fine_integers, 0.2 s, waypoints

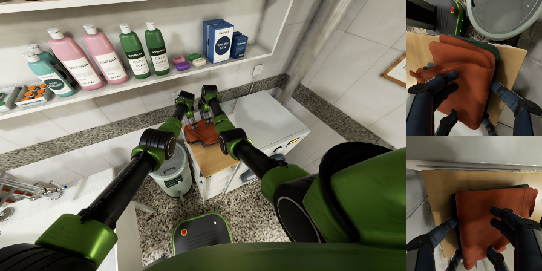R 722 -189 936, -32 2 -95, -92 -25 31, 57, tips 0 -37 145, 12 36 147, -12 36 147. L 704 -94 936, -28 -15 -95, 93 20 -30, 56, tips 0 37 145, 12 -36 147, -12 -36 147. Base. Head -14 54. Camera 108 -19 1646, 57 -14 -81, -24 -97 0
72247,-18945,93585,23136,-17922,-4011,5659,0,-3746,14525,1151,3622,14672,-1151,3625,14684,70411,-9352,93557,-18657,-23290,4366,5615,0,3728,14542,1152,-3589,14665,-1152,-3606,14675,0,0,0,-2457,9419

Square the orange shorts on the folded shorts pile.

72683,-18848,93785,23352,-18217,-3711,5712,0,-3682,14523,1151,3610,14680,-1151,3662,14609,70847,-9255,93957,-18853,-23500,3939,5695,0,3663,14540,1152,-3598,14658,-1151,-3688,14630,-12,51,0,-2434,9421
